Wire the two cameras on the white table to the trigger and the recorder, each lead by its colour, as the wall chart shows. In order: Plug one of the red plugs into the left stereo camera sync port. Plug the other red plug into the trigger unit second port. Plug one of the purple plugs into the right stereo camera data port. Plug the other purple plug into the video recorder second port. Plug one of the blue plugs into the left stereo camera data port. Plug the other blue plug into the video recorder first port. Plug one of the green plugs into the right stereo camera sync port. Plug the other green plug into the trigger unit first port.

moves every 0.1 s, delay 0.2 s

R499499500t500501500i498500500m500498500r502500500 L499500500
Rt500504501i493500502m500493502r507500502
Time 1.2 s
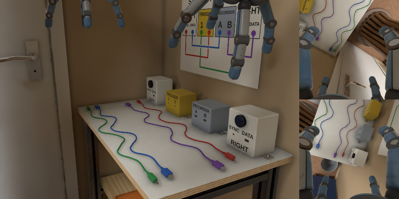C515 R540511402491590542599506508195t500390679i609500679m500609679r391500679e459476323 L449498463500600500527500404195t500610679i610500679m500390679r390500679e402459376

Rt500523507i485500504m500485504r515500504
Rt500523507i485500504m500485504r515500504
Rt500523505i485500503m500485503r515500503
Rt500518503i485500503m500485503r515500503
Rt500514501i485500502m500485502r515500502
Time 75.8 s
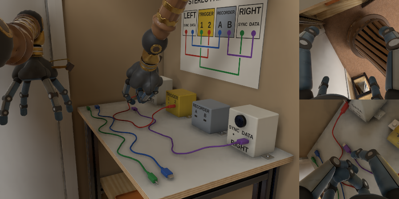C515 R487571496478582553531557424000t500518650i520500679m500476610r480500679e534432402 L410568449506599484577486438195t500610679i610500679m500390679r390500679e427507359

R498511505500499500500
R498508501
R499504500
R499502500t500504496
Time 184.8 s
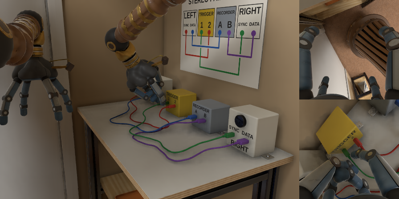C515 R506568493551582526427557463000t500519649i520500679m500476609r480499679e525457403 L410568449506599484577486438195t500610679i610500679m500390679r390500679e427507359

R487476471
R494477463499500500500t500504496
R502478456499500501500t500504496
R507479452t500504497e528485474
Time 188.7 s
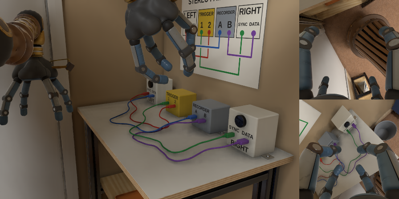C515 R515525405547585524425553461074t500453679i547500679m500547678r453500678e565424344 L410568449506599484577486438195t500610679i610500679m500390679r390500679e427507359

hold
hold
hold
hold
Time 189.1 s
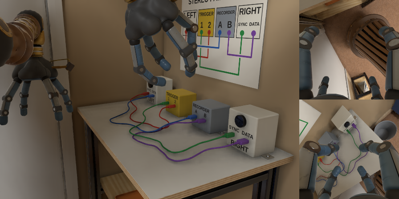C515 R515525405547585524425553461079t500451679i549500679m500549679r451500678e565424344 L410568449506599484577486438195t500610679i610500679m500390679r390500679e427507359

hold
hold
hold
hold
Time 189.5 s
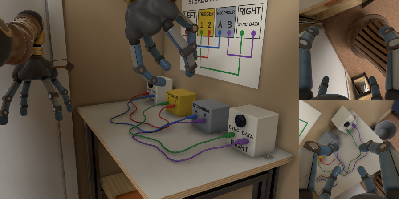C515 R515525405547585524425553461079t500451679i549500679m500549679r451500678e565424344 L410568449506599484577486438195t500610679i610500679m500390679r390500679e427507359

done
